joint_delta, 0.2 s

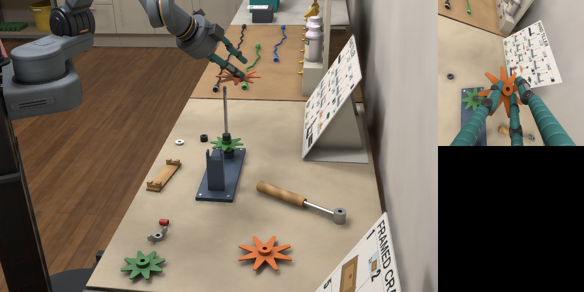R joints -43 104 34 99 47 63 -45, 576 -174 288, 73 18 -66, 65 15 75, 36. Torso joints 822. Base. Camera 43 -1511 792, 29 84 -46, 94 -35 -4

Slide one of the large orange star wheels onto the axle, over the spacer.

R526504512486477525481495 B500500500
